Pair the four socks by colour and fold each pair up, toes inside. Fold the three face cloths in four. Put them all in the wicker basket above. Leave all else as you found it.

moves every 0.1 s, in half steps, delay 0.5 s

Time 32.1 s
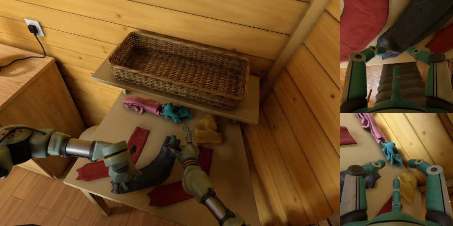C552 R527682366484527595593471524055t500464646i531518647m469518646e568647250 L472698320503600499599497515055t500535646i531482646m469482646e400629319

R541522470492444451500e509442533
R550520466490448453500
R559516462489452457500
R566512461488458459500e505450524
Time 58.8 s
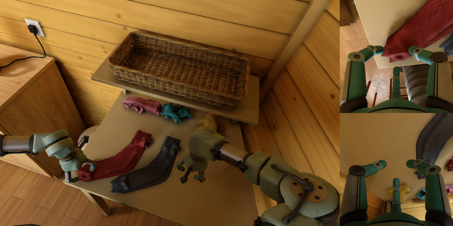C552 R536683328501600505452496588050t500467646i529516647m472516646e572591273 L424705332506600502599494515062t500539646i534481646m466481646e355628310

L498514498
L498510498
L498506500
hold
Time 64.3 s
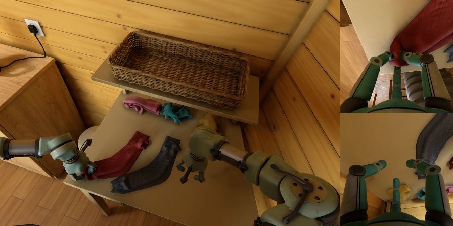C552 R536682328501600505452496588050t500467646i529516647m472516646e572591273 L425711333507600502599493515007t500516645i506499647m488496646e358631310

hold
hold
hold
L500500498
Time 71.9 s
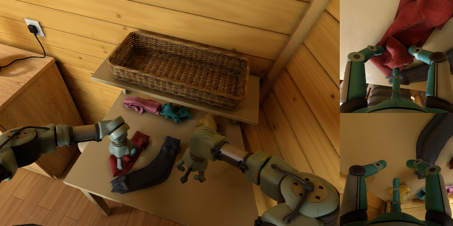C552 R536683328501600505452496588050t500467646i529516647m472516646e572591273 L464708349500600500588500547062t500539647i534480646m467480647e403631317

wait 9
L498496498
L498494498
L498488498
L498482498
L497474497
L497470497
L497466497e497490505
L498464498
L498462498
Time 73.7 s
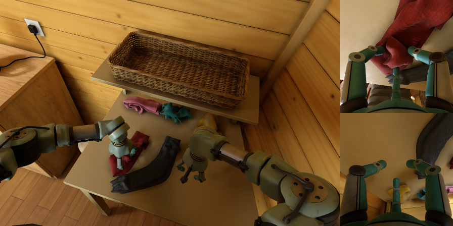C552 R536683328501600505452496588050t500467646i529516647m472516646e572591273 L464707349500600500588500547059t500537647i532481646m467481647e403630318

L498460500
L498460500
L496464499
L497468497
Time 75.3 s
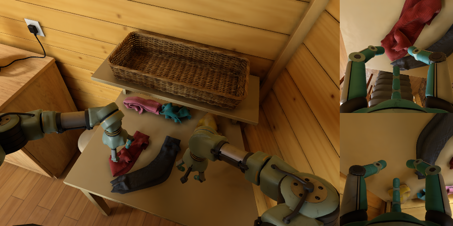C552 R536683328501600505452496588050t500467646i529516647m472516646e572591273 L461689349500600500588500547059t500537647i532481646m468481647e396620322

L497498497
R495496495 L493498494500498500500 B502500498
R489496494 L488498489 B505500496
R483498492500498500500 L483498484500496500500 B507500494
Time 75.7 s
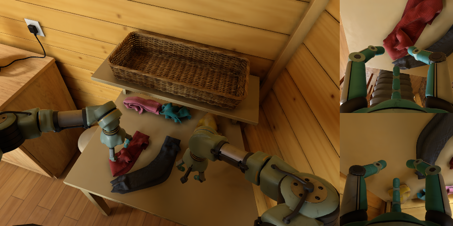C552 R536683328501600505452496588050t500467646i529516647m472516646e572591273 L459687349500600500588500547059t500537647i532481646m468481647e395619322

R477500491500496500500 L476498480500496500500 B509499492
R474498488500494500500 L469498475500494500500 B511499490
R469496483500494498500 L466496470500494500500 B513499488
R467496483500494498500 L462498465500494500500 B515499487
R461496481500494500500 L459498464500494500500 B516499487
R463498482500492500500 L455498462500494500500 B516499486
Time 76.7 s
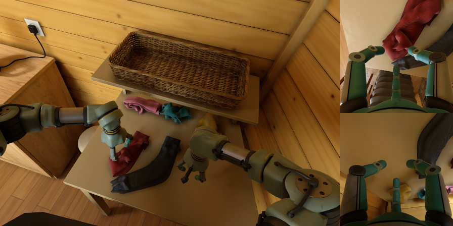C552 R537683328502600505453496588050t500467646i529516647m472516646e575590276 L460687350500600500588500547059t500537647i532481646m468481647e393620331

R469498483500494500500 L466498468500494500500e465512492 B513499489
R470496485 L467498472500494500500e471510494 B511499490
R476496489500496500500 L473498476e477512493 B509499492
R482496490 L479496481500496500500 B507500494
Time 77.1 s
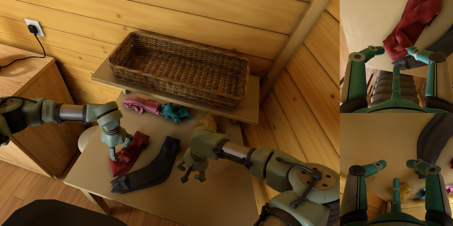C552 R537683328502600505453496588050t500467646i529516647m472516646e578590279 L460687350500600500588500547059t500537647i532481646m468481647e391620338

R488496491500498500500 L485496486 B505500496
R491498494
hold
hold
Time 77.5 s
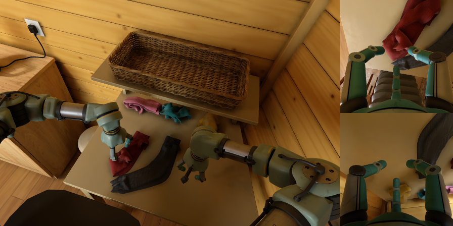C552 R537683328502600505453496588050t500467646i529516647m472516646e580590281 L460688350500600500588500547059t500537647i532481646m468481647e390622345

hold
hold
hold
L497500497500500498500t500495500i497503500m504503500
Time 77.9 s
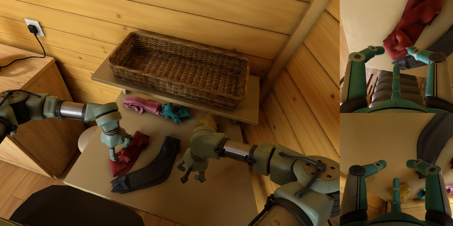C552 R537682328502600505453496588050t500467646i529516647m472516646e581590282 L460687350500600500588500547059t500537647i532481646m468481647e389623347

L495502493501500496500
L490504488504502493500t500495500i496502500m504502500
L487508485504502491500t500497500i496502500m504502500
L483512482507502487500t500496499i496502499m505503499
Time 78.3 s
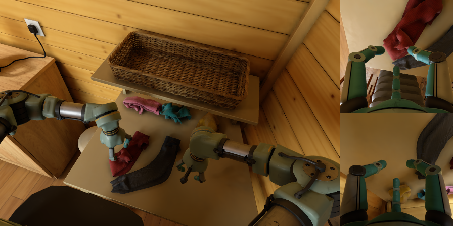C552 R536682327502600505453496588050t500467646i529516647m472516646e580590282 L459687349500600500588500547059t500537647i532481646m468481647e389623347

L480516479508502483500t500488496i486508495m515509494
L479518475508502481500t500497499i497502499m504502499
L477520473509504479500t500503502i503499502m497498502
L478522471509504479500
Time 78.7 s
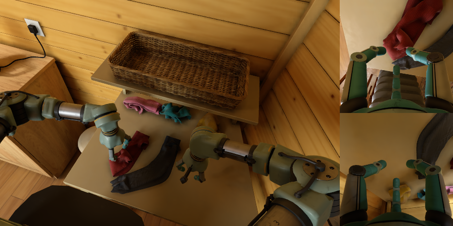C552 R536683327501600505453496588050t500467646i529516647m472516646e580590282 L459688349502600501588498547050t500532647i529483646m471484647e388623346

L478524471509504479500t500504501
L479526473508502481500m498499500
L479526473508502481500
L482526478508502483500
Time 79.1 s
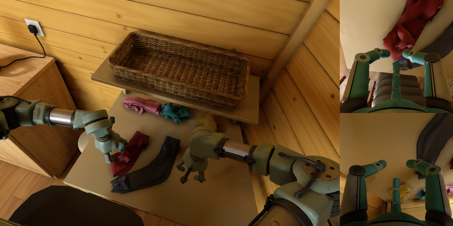C552 R536683327501600505453496588050t500467646i529516647m472516646e580590282 L456691346510599505588489546029t500523644i520489644m481489643e381627343

L484524480507502485500
L487522485504502489500
L490522488504502493500
L495520493
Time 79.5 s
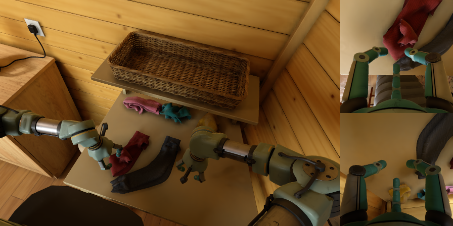C552 R536682327501600505453496588050t500467646i529516647m472516646e580590282 L453695342521597509587477543043t500530647i526486647m475486647e371633338

L499522496
L500520498
L500522498
L500522498
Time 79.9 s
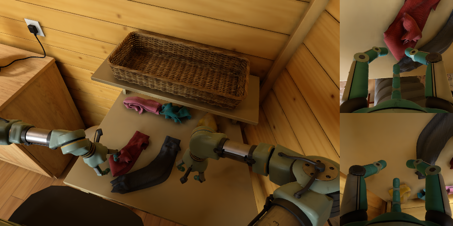C552 R536682327502600505453496588050t500467646i529516647m472516646e580590282 L451699339530595513585468541044t500530646i526485647m474485646e364637332

L502522498
L502520498
L502520500
L502518500
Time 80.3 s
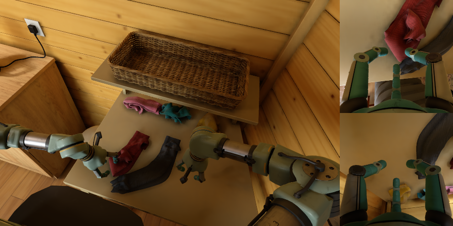C552 R536683327502600505453496588050t500467646i529516647m472516646e580590282 L450703338531594514585466540044t500530646i526485647m474485646e362639330

L502514498
L502510498
hold
L500504498i500499500
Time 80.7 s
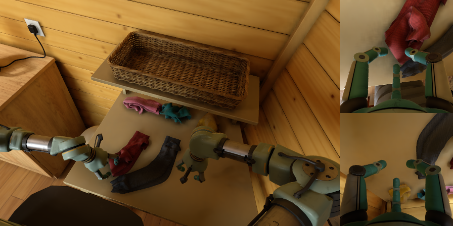C552 R536683327502600505453496588050t500467646i529516647m472516646e580590282 L451707338531594513585466540044t500530646i526485647m474485646e363641329

hold
hold
Lt500495500i496501500m504502500
hold
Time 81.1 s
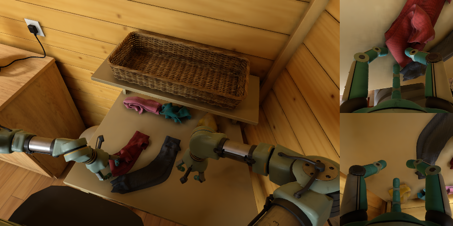C552 R536682327502600505453496588050t500467646i529516647m472516646e580590282 L451710338531594514585466540044t500530646i526486646m474485646e363643328

Lt500495500i497501501
Lt500495500i497501501m503501501
Lt500495500i497501501m503501501
Lt500495500i496501500m504502500
Lt500495500i496501500m504502500
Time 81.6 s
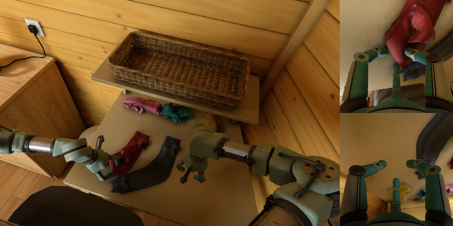C552 R536682327502600505453496588050t500467646i529516647m472516646e580590282 L451710338531594514585466540042t500529646i525486646m475486646e364643328

Lt500495500i496501500m504502500
Lt500495500m504502500
Lt500495500i496501501m504502501
Lt500495500m504502501
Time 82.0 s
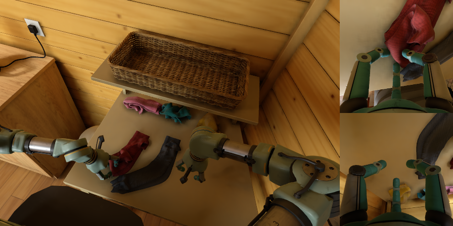C552 R536683327502600505453496588050t500467646i529516647m472516646e580590282 L451710338531594514585466540031t500522647i521489646m479488646e364643328

Lt500494500i496502501m505502500
Lt500494500i495502500m506503500
Lt500493499i495502499m506503499
Lt500493499i494503499m506503499
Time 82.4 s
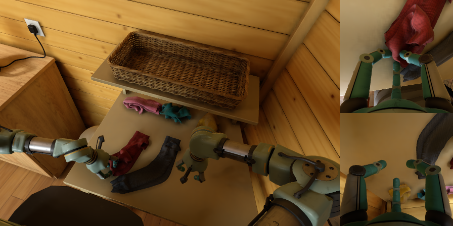C552 R536683327502600505453496588050t500467646i529516647m472516646e580590282 L451710338531594514585466540021t500517647i517491646m483491646e364643328

Lm506503499
Lt500498499i495503500
Li494504499m506504499
Li493504499m507504499
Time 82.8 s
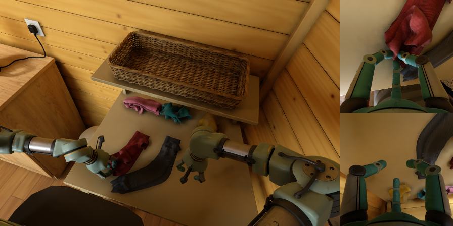C552 R536682327502600505453496588050t500467646i529516647m472516646e580590282 L451710338532594514585466540011t500512648i514493647m488493647e364643328

Li497502498m507504498
Lt500489495i488506493m512506493
Lt500475486i472515479m528515478
Lt500465475i461522462m539522460
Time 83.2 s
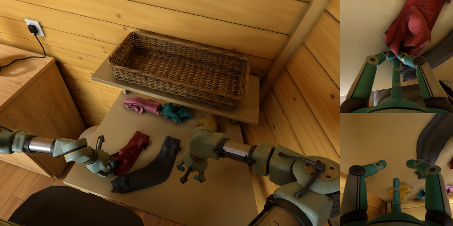C552 R536682327502600505453496588050t500467646i529516647m472516646e580590282 L451710338532594514585465540006t500510648i511494648m491495648e364643328

Lt500463471i459524456m541523454
hold
Lt500464472
hold
L498500500
L500502500
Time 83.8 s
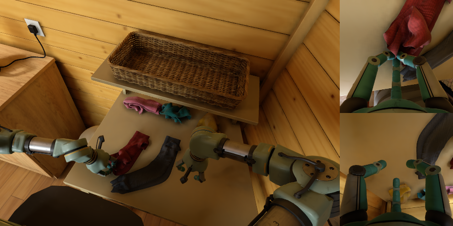C552 R536682327502600505453496588050t500467646i529516647m472516646e580590282 L452710338532594514585466540001t500508647i508495647m494496648e364643328

hold
L502502500
L502502500
L504502501
L504502501
L504504501
L504504501
L504504501
hold
L502504500
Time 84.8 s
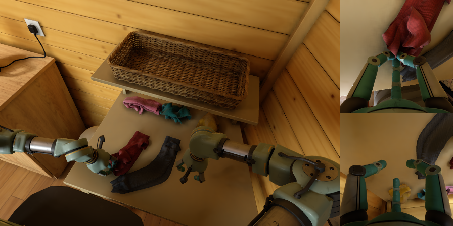C552 R536682327502600505453496588050t500467646i529516647m472516646e580590282 L452710338532594514585466540001t500508647i508495647m494496648e364643328

hold
hold
hold
L500500500
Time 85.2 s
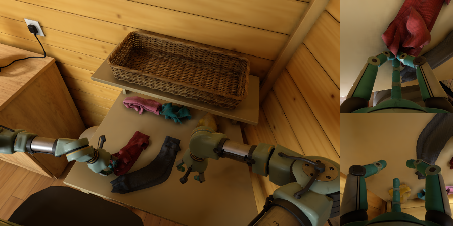C552 R536682327502600505453496588050t500467646i529516647m472516646e580590282 L453710339532594514585466540001t500508647i508495647m494496648e365644328

L502496500500498502500
L505486503500496502500
L509474504499494504500
L511462504499492504500
L513458505499490506500
L513458507499488506500
L514460509497486505500
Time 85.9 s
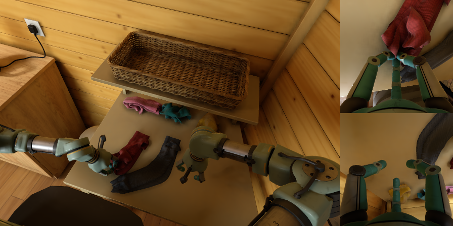C552 R536683327502600505453496588050t500467646i529516647m472516646e580590282 L453710339531594513585466541001t500508647i508495647m494496648e365644329

L517460514497484505500
L521462517496480507500
L522462521496478507500
L524464523494476509500
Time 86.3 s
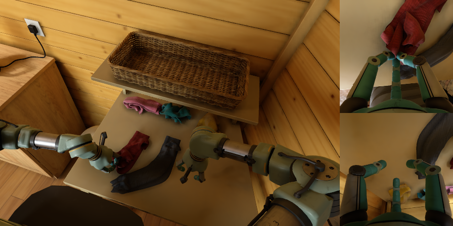C552 R536683327502600505453496588050t500467646i529516647m472516646e580590282 L455705340528595514584468545001t500508647i508495647m494496648e368642331

L523466525494476509500e547474529
L523470525494476509500e549466531
L523476527496478509500e549464529
L524480532496478509500e550470525
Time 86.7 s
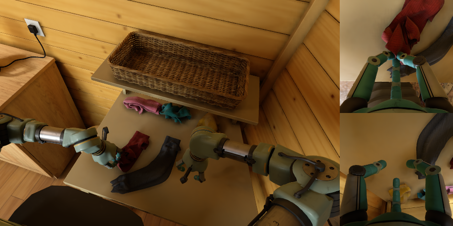C552 R536682327502600505453496588050t500467646i529516647m472516646e580590282 L458699343523596515580472553001t500508647i508495647m494496648e373639335

L525484534496478509500e553474522
L527486536496476509500e555470522
L526488538496476509500e555466522
L525488538496478509500
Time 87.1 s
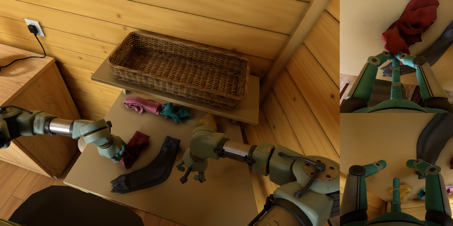C552 R536683327502600505453496588050t500467646i529516647m472516646e580590282 L462694347517598514573478565001t500508647i508495647m494496648e381635340

L521490535496482507500
L515492526497486505500
L509494516
hold
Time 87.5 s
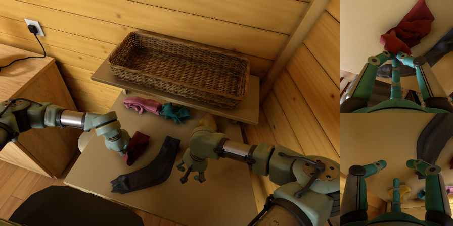C552 R536683327502600505453496588050t500467646i529516647m472516646e580590282 L466692353510599513565484574001t500508647i508495647m494496648e389630344

L500496502502498500500
hold
hold
L500498498500500500500
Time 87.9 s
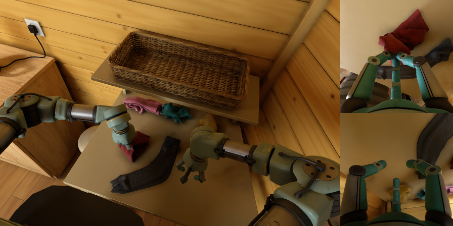C552 R536683327501600505453496588050t500467646i529516647m472516646e580590282 L469691359504599512558488581001t500508647i508495647m494496648e397626347

hold
hold
hold
L500498502500498500500
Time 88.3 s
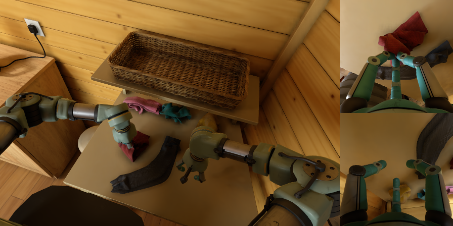C552 R536683327501600505453496588050t500467646i529516647m472516646e580590282 L470690359503599512557488581001t500508647i508495647m494496648e398625347

L503500507500496500500
L507502516500494498500
L509502523500492498500
L512504529500490498500
L516506532500488498500
L518508530500490498500
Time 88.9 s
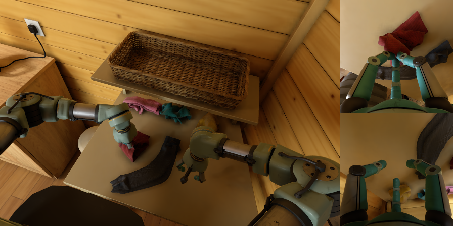C552 R536683327501600505453496588050t500467646i529516647m472516646e580590282 L470691359503599512557488582001t500508647i508495647m494496648e398625347

L516508530500490498500
L513508527500490498500
L511510525500490500500
L511512523500492500500t500465472
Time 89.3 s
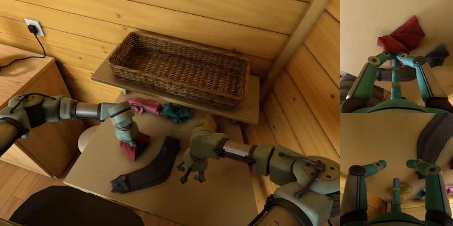C552 R536683327501600505453496588050t500467646i529516647m472516646e580590282 L471691363503599512553488584001t500508647i508495647m494496648e400626347

L511516523500492498500
L511518523500494498500e527502498
L510518521500494498500e527496500
L508516518e525496499
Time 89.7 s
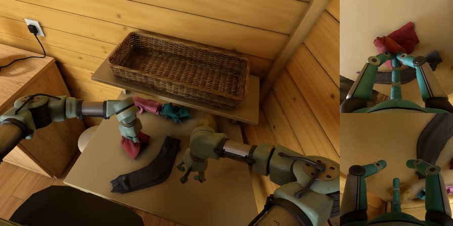C552 R536683327501600505453496588050t500467646i529516647m472516646e580590282 L474693368504599512548488587001t500508647i508495647m494496648e404627346

L507516516500496500500e524506495
L506516511
L504518509
L503518507
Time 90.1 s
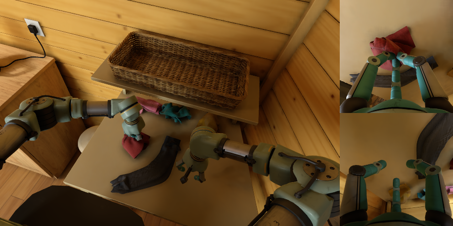C552 R536683327501600505453496588050t500467646i529516647m472516646e580590282 L477696372503599512544488589001t500508647i508495647m494496648e407628346

L503518505
L501516504
L501516504
L501516504
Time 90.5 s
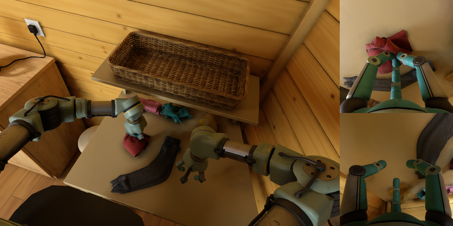C552 R536683327501600505453496588050t500467646i529516647m472516646e580590282 L478699375503599512542488590001t500508647i508495647m494496648e411628345

L501514504
L500510502
L500506500
hold
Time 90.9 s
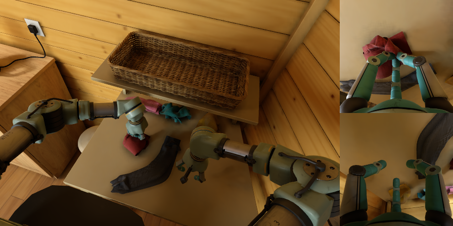C552 R536683327501600505453496588050t500467646i529516647m472516646e580590282 L479703377503599512542488590001t500508647i508495647m494496648e413630344

hold
hold
Li460524457m540524455
Lt500473479i467520468m533520466
